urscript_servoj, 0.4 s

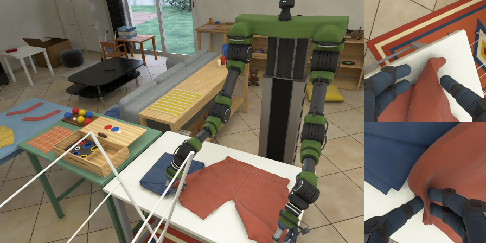R joints 0 41 50 -31 -64 -128, 755 -274 830, 1 0 -100, -70 71 -1, 2, tips 0 -9 143, 12 10 145, -12 9 144. L joints 8 37 53 -146 47 -53, 791 270 820, 24 0 -97, 85 -48 21, 39, tips 0 29 146, 12 -27 147, -12 -27 147. Torso joints 597. Base. Camera 1542 377 1852, -69 -50 -52, -54 84 -9
servoj([0.0040, 0.7228, 0.8778, -0.5352, -1.1170, -2.2347]) # right
rq_move(251) # right
set_thumb([0.000, -0.009, 0.143]) # right
set_index([0.012, 0.010, 0.145]) # right
set_middle([-0.012, 0.009, 0.144]) # right
servoj([0.1383, 0.6470, 0.9233, -2.5512, 0.8156, -0.9249]) # left
rq_move(176) # left
set_thumb([0.000, 0.029, 0.146]) # left
set_index([0.012, -0.027, 0.147]) # left
set_middle([-0.012, -0.027, 0.147]) # left
set_torso([0.597])
set_base([0.000, 0.000, 0.0000])

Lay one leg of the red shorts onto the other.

rq_move(255) # right
set_thumb([0.000, 0.014, 0.129]) # right
set_index([0.012, -0.009, 0.136]) # right
set_middle([-0.012, -0.009, 0.135]) # right
servoj([0.1417, 0.6086, 1.1572, -2.6045, 1.0372, -0.8420]) # left
rq_move(175) # left
set_index([0.012, -0.028, 0.147]) # left
set_middle([-0.012, -0.028, 0.147]) # left
set_base([0.000, 0.000, -0.0001])
